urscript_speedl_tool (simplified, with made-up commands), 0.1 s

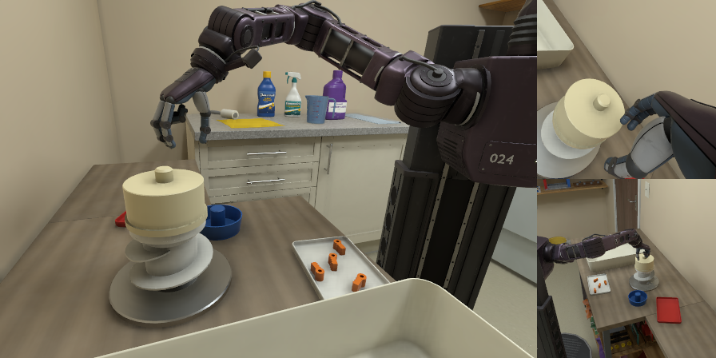R -136 102 470, 0 100 1, -79 1 -61, 44, tips 13 11 104, 20 68 105, 6 68 105, -8 34 55, -17 33 50. Base. Camera 1139, 1 34 94, 100 -4 0

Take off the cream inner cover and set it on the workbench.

speedl(in_tool([0.109, 0.112, -0.060, -0.02, 0.00, 0.64]), a=5)
rq_move(114)
set_thumb([0.000, 0.000, 0.000])
set_index([0.000, 0.000, 0.000])
set_middle([0.000, 0.000, 0.000])
set_ring([0.000, 0.000, 0.000])
set_little([0.000, 0.000, 0.000])
set_base([0.000, 0.000, 0.00])
